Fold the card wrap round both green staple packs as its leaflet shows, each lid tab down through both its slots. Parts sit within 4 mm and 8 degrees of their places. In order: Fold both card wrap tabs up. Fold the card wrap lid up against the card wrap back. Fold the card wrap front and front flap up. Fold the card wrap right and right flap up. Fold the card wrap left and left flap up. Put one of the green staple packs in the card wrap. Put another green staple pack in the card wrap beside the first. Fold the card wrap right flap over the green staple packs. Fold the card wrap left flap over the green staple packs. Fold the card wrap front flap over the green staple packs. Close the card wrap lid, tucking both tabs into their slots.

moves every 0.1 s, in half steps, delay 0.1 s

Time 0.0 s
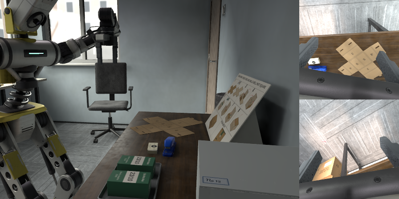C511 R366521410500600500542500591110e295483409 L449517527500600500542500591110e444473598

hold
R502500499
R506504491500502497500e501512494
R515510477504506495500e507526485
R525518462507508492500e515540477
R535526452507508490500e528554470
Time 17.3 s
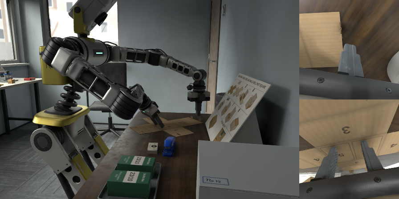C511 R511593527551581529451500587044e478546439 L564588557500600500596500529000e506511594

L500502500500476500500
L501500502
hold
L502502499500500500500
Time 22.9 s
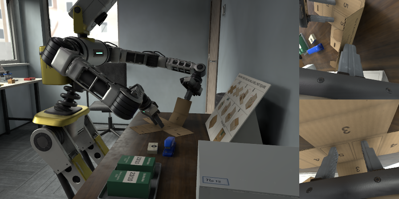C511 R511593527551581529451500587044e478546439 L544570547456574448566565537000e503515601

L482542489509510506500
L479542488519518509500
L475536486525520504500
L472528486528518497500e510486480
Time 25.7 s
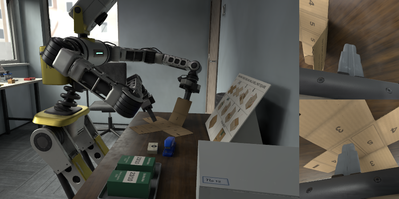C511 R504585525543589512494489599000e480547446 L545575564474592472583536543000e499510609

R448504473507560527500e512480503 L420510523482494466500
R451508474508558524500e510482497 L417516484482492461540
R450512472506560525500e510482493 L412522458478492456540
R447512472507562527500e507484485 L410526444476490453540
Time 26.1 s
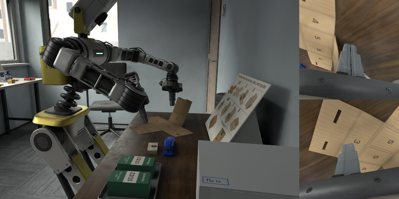C511 R492587518528596501541487590000e482542446 L528578567503591460588517545015e475509631

R447510472508564529500e495500479 L429534430480492463513
R447510472508562529500e488508474 L458544419487496475500
R455510476506554522500e488508474 L486546423492500486500
R465508483505542516500e486512478 L505540439495500494500
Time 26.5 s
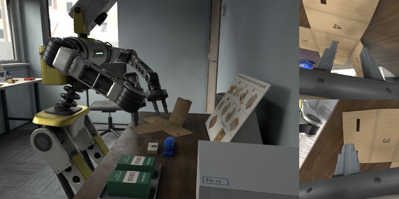C511 R481589512507600499579495561000e482541442 L515586552527582449588501548044e465511636

R477504489504526512500 L510532463
L507524485
L502518499
L498516501
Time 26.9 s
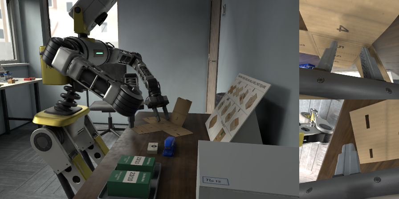C511 R477589510500600500588500548000e480543438 L517592545528581448588500548044e473516632

L501510502
hold
L501510502501500502500
hold
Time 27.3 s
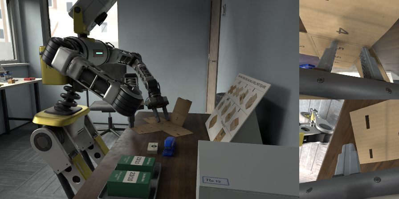C511 R477589510500600500588500548000e480543438 L517593545528580448588500548044e473516632

hold
R500508500500502500500
R498520501
R498526501
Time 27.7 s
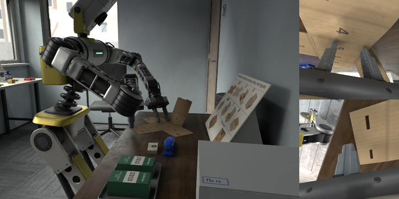C511 R477591510500600500588500547000e480544438 L517593545528580448588500548044e473516632

R501524502
R507516502
R512506506
R515500507504502495500
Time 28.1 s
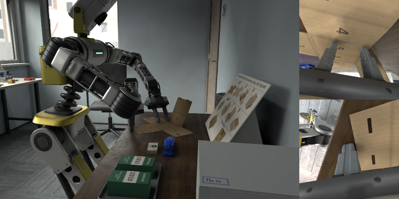C511 R477595511500600500588500547000e479545438 L517593545528580448588500548044e473516632

R511496505508500487500
R507486502512500479500
R505476504514500475500 L498510501
R508470504512500476500
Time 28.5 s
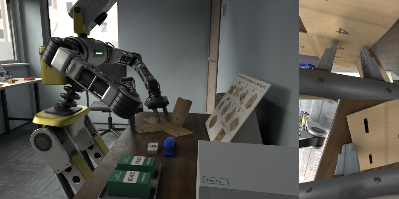C511 R478592511513599507587485547000e478545436 L517593545529580448588500548044e473516632

R512466506511500477500
R513462508510502480500
R517462510510502483500
R520464510506500488500
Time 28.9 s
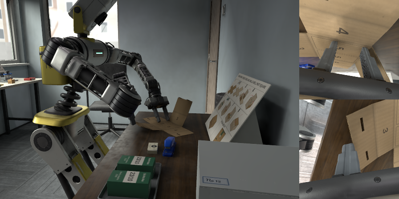C511 R480585512525596513585471545000e479543434 L517593545529580448588500548043e473516632

R521464512504500492500
R512486506
R493520498501500502500
R484542492499500506500
